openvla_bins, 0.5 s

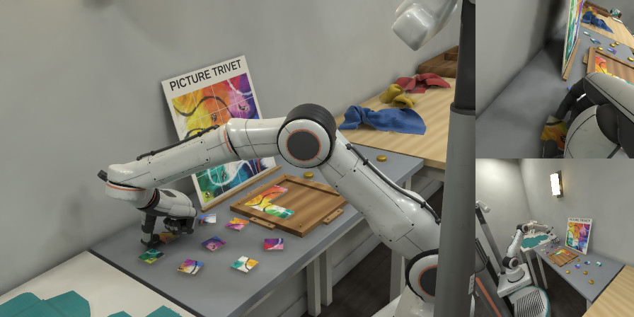R -191 207 1349, -10 83 56, 68 -35 64, 24, tips 24 35 155, 24 98 156, 9 62 102, -14 57 91, -30 56 82. Base. Camera 1528, -8 -91 -40

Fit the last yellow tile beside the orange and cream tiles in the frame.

135 115 126 126 110 121 16 129 130 127 129 126 128 128 128 125 128 129 126 128 129 126 128 128 128
